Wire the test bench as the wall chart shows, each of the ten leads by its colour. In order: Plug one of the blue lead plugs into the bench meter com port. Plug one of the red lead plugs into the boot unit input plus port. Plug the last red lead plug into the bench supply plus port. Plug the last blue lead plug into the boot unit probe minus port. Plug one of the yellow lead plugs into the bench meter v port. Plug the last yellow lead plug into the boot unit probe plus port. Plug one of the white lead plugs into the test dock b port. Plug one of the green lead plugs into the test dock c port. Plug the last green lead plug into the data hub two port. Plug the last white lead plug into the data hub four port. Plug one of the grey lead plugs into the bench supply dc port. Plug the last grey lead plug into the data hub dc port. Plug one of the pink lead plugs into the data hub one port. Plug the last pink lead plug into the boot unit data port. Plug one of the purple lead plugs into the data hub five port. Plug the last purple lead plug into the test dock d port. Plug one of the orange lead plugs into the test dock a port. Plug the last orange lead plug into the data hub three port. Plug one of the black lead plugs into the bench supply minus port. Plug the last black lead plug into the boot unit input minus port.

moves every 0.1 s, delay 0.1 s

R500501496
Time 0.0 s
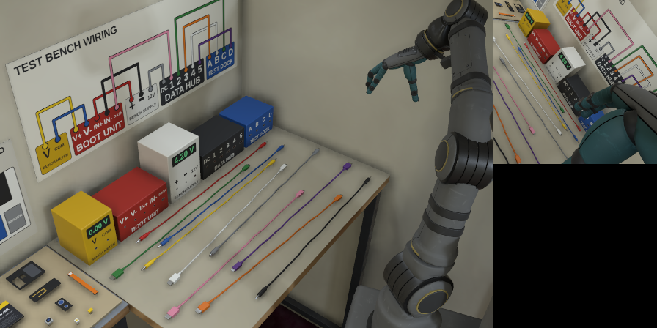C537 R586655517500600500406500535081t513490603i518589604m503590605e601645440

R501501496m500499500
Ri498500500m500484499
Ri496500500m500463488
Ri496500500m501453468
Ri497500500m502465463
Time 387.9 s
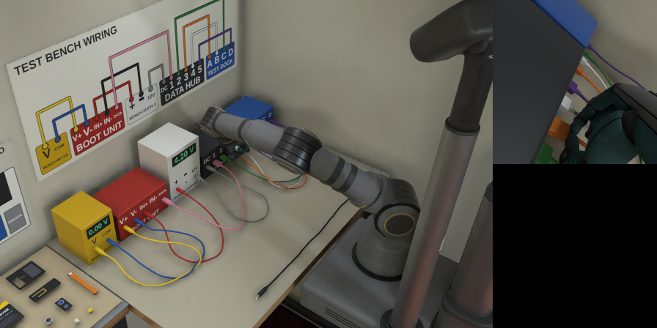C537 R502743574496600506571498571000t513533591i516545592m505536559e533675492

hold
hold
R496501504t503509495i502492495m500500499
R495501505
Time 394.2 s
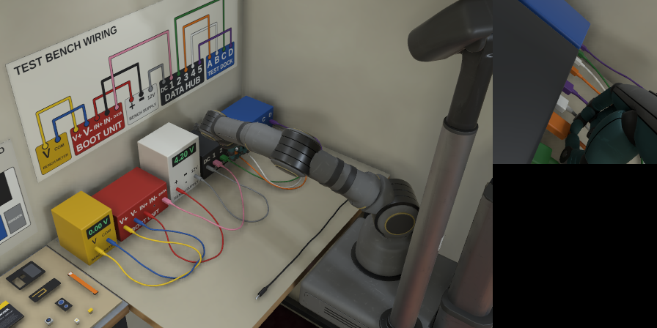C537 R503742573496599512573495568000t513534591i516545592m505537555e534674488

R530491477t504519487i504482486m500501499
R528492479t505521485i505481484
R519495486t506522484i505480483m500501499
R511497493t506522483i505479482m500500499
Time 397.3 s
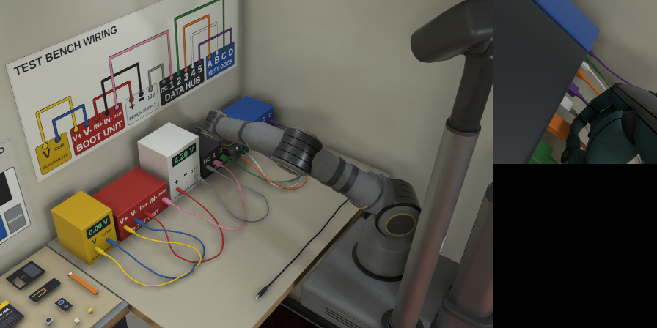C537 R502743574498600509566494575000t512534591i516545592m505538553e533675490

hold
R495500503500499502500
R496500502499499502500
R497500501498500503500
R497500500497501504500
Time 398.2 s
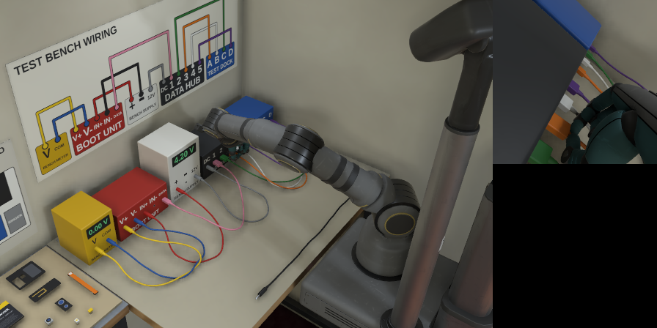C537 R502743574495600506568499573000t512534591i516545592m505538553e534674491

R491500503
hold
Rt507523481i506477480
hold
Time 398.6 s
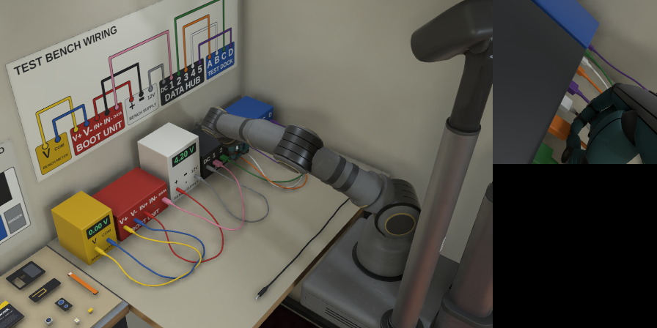C537 R502743574495600506570498572000t512535591i516545593m505538553e534675492

hold
R492500504501499500500
R491501505502498499500
R490501505
R489501505501499500500
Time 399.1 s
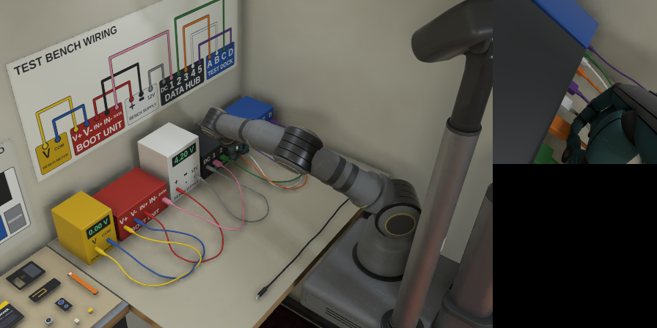C537 R502743574497600508569497572000t512535591i515545593m505538553e533675491

hold
R489500505500500501500
hold
hold
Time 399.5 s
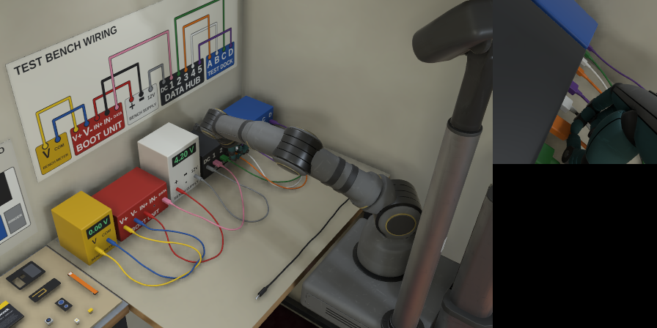C537 R502743574497600508570497571000t512535591i515545593m505538553e533676492

hold
R492500504500497501500
R496500503500495501500
R498500502500494501500
R501500500500494500500
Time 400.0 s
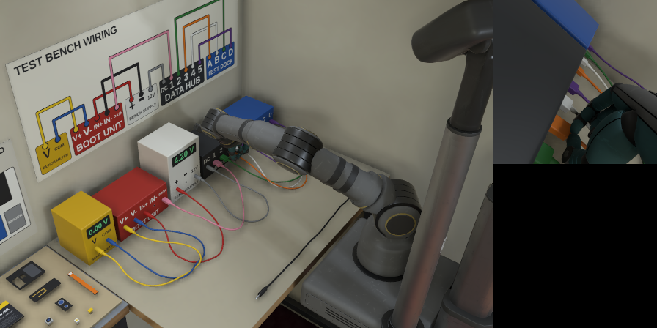C537 R502743574496600507568497573000t512535591i515545593m505538553e534675491

R502499499
R502499498
R502498498
Rt507522482i506478481
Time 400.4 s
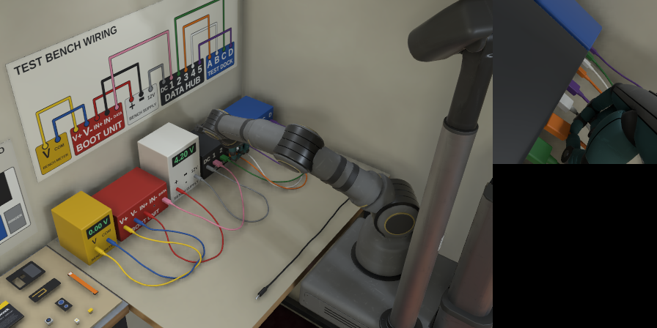C537 R502743574496600507566497575000t512535591i516545593m505538553e534673489

Rt506519486i505481485m500500499
R501499500t505518487i504482486
Rt506518487
hold
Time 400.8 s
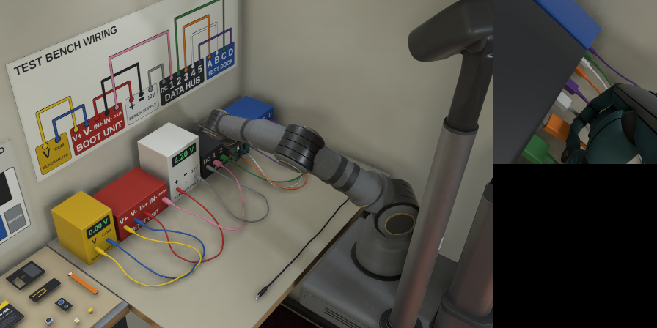C537 R502743573496600507565497576000t512534591i516545593m505538552e535673489

hold
R500500500500503500500
R500500500500507501500
R500499500500510501500
R500499501501510501500
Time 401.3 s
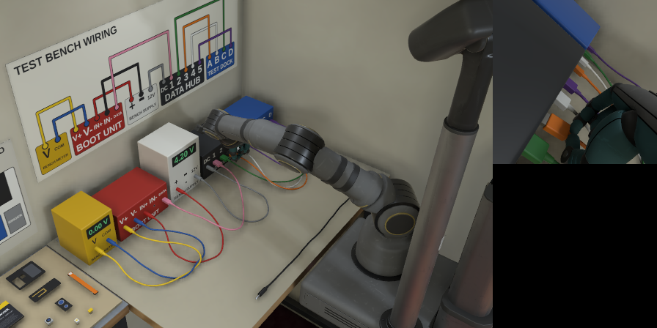C537 R502743573496600508568497573000t512534591i516545593m505538552e534674490

R500499501500508501500
hold
R500500500500502500500
hold
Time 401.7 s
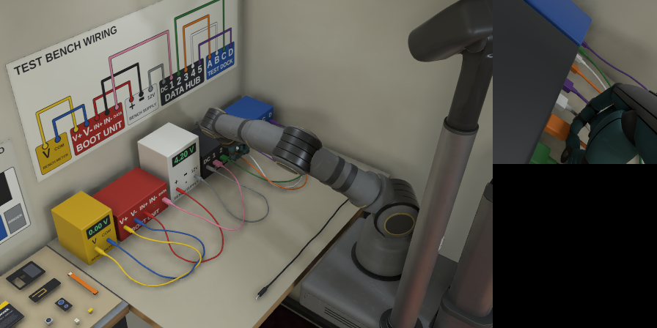C537 R502743573495600508574498567000t512534591i516545593m505538552e533675491

hold
hold
R500499502
R499500503
R498500504
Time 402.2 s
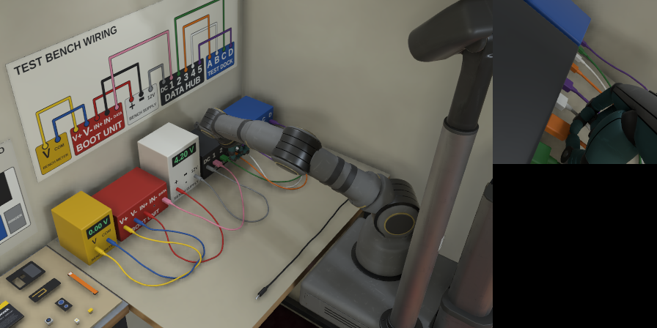C537 R502743573496600509574497567000t512534591i516545593m505538552e533675491

R498500503
R497500503
R497499503
R496500504t506520486i505481485m500500501
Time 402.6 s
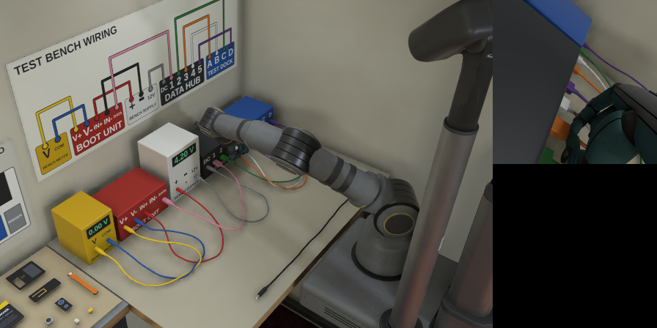C537 R502743574496600508574497567000t512534591i516545593m505538552e533676491

R496499504t506521484i505479483
R496500504t507523481i506478480
Rt508524480i506477479
Rt508524481i506478480
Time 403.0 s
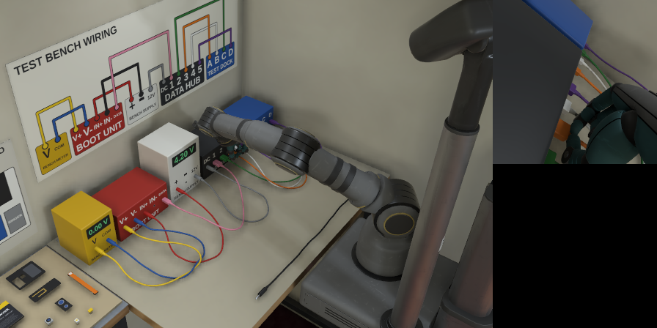C537 R501742575496600508574497567000t511534591i516545593m505538553e533676492

Rt507521484i505479483
Rt506519486i504481485
Rt506516489i504484488m500500501
R497500502500500501500t505514491i503486490m500500502
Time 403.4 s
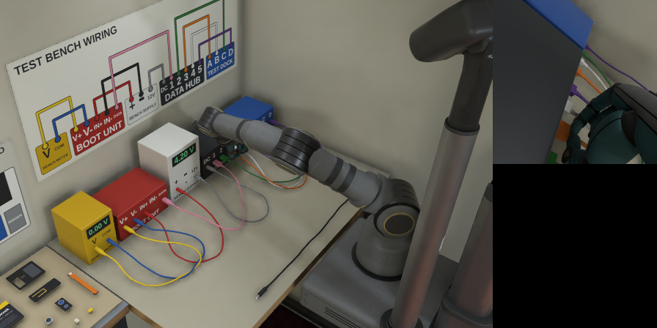C537 R501743575496600508574497567000t511535591i516545593m505538553e533677492

R495500502500504501500t504511493i502489492m500499503
R492500502500507501500t504508496i502491495
R491500502500507500500t504505497i501494496m500499503
R490500503
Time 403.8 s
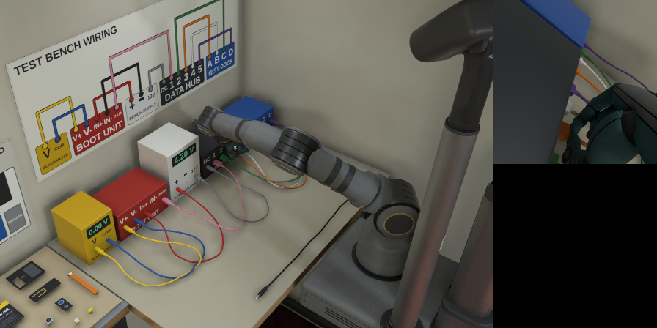C537 R500743575496600509578498563000t511534591i515546593m505537556e532678494

R490500505i502492496m500500503
R492501505t504507496i502492495
Ri502491495
Rt504508495i501490494
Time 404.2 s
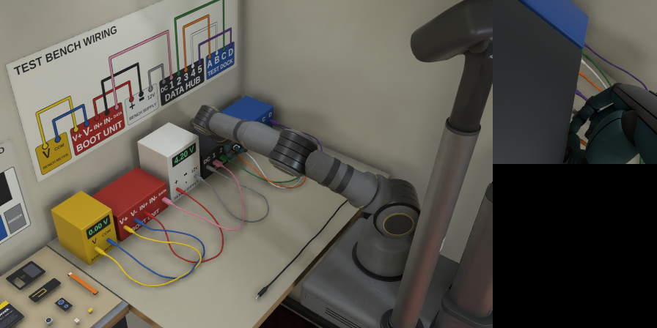C537 R500743575497600508579497561000t512535591i517547594m505536559e531680495

R494500504500497501500
R496500503501494501500t502509495i498488493m500500499
R498499503501492501500
R500499501500492500500t502510494i498489493
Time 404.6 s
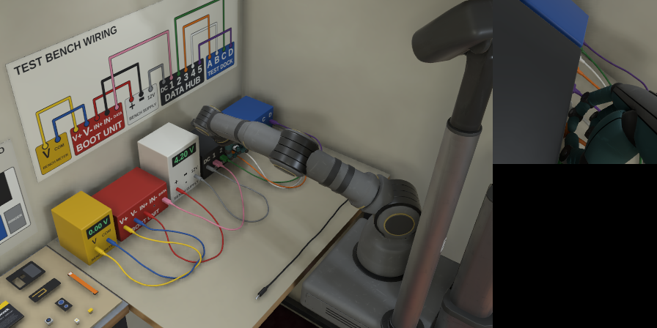C537 R500743575496600509577498563000t512535591i518546593m505537558e532679494

R502499500500494500500t504511493i500488492
hold
Rt505512492i502487491m500500499
Ri502486491m500500498
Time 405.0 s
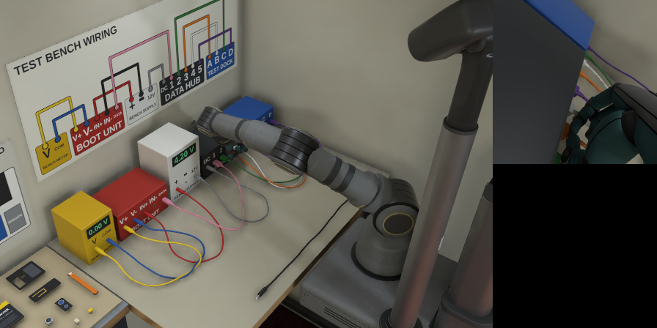C537 R500743575495600509574498567000t512534591i516545593m505537558e533677493

Rt504513492m500500497
Rt505514491i503486490
Ri503486490m500500498
Rt504509494i502490493m500500501
Rt503501497i501499497m500500502
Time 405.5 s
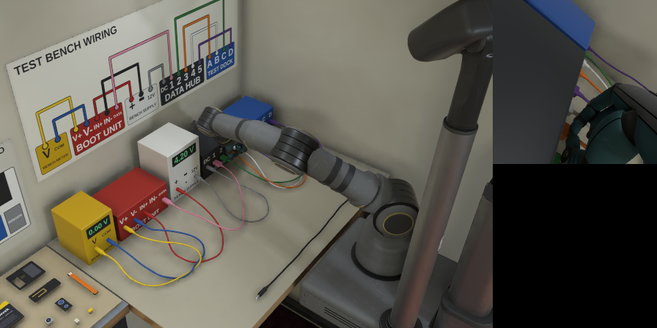C537 R500743575496600509574498567000t512534591i516545593m505537555e533677492

Rt503494499i500505499m500500506
Rt502494499i499506499
Rt502494500i499506500m500500505
Ri499503500
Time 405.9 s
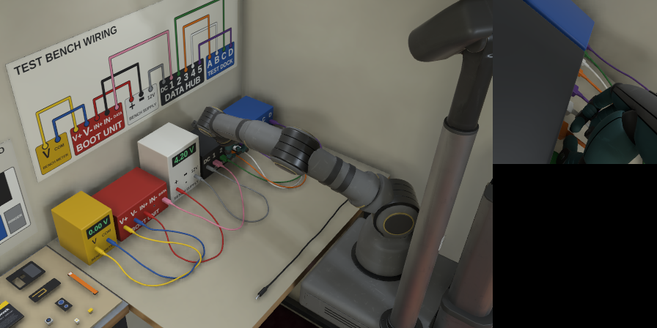C537 R500743575496600509574498567003t515528590i515551591m505536561e533676492

Rt500499500i500501500
hold
R501498501t500500501
R502495500
R506485497500501500500
R512476494500503500500t500501500
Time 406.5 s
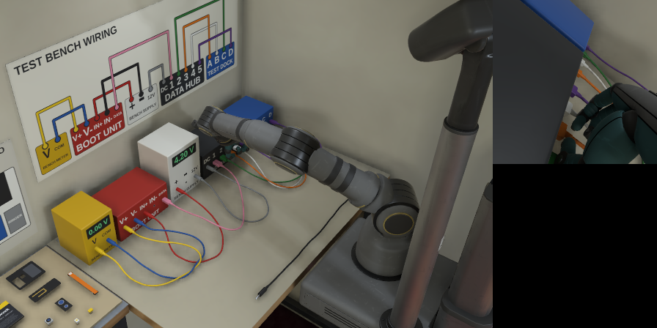C537 R501742575496600509574498567004t515527591i515552591m505536562e533676492

R530471490499511500500
R549471486499521501500
R568476483498530501500
R579480480498536501500
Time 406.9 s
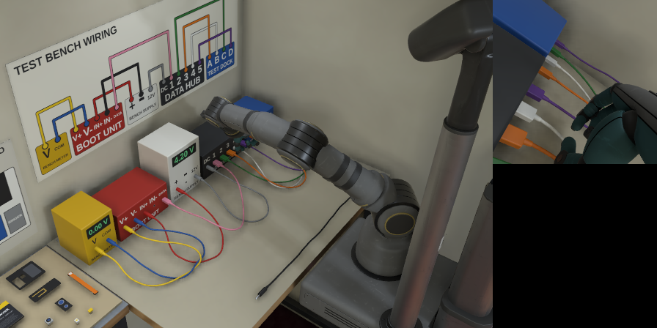C537 R512733571496600509584499554004t515528591i515552591m505536562e538668488

R586486479497539501500
R589491478497541501500e520478492
R590497478498542501500
R590502478498542501500
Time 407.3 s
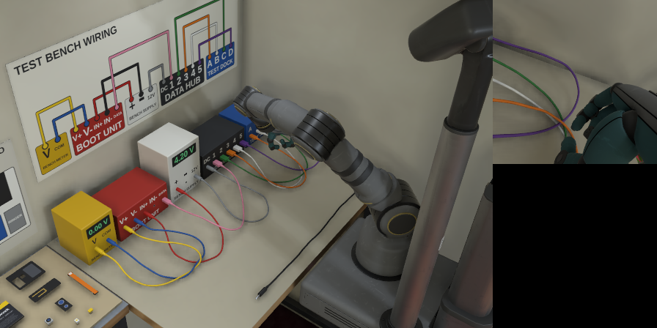C537 R538729565497600508599502516004t515528591i515552591m505536562e544660485

R590507478498542502500
R589512478498541502500
R589517478499541502500
R586521478499540502500
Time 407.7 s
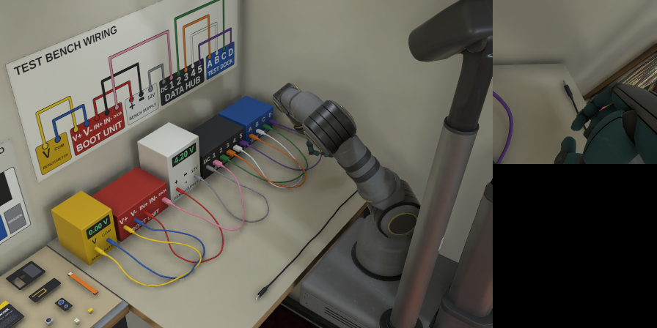C537 R562731559498600507598504479004t515528591i515552591m505536562e548657486

R577521480500536501500
R563519483500529501500
R542513489500519500500
hold
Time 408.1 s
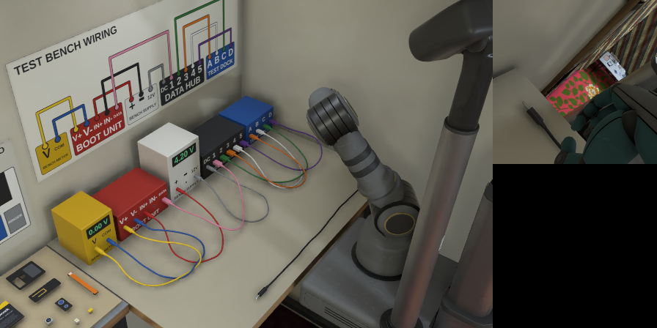C537 R585738554498600508583506445004t515528591i515552591m505536562e550656492

R509503498
hold
R501500500500501500500
hold
R500502501t500498500i500501500
